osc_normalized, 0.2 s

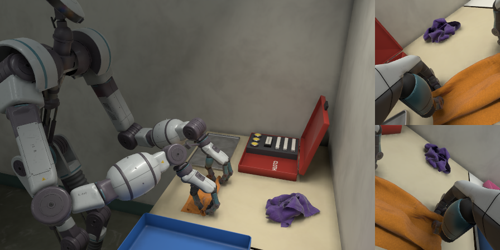R 686 -48 18, 0 -1 -100, 100 0 0, 10, tips 23 47 150, 30 75 152, 6 80 153. L 685 171 19, 0 -1 -100, -100 0 0, 13, tips 22 -45 150, 30 -76 153, 6 -80 153. Base. Camera 974 -1063 802, -30 87 -38, 94 33 0

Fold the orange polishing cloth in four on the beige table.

[-0.002, 0.000, -0.011, 0.000, 0.000, 0.000, 0.73, -0.007, -0.024, 0.009, 0.000, 0.010, 0.001, 0.000, 0.003, 0.007, -0.001, -0.001, -0.004, 0.000, 0.000, 0.000, 0.69, -0.003, 0.006, 0.001, 0.000, 0.000, 0.000, 0.000, 0.000, 0.000, 0.000, 0.000, 0.000]
